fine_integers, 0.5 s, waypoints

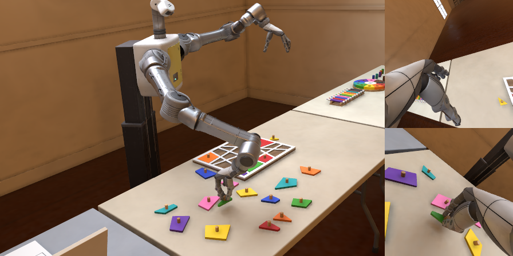R 473 -608 57, 0 -1 -100, -86 50 0, 6, tips 17 39 134, 26 60 136, 7 62 135, -11 44 67. L 625 263 477, 0 0 -100, -100 0 0, 104, tips 9 10 133, 25 -112 135, 7 -113 135, -11 -113 131. Base. Camera 740 -1994 892, -25 90 -35, 97 24 -7
47275,-60757,5652,15657,-27218,83,567,1665,3921,13446,2560,6013,13584,716,6204,13504,-1079,4388,6713,62507,26304,47660,22205,-22209,-44,10370,877,990,13310,2490,-11247,13484,650,-11255,13531,-1135,-11319,13130,0,0,0

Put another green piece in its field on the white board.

44442,-50309,8848,15757,-27183,4,0,1688,4160,13399,2505,5807,13515,712,6087,13451,-1081,4389,6703,62486,26335,47672,22216,-22214,-13,10370,877,990,13309,2492,-11246,13485,653,-11255,13531,-1135,-11319,13130,-15,-20,2
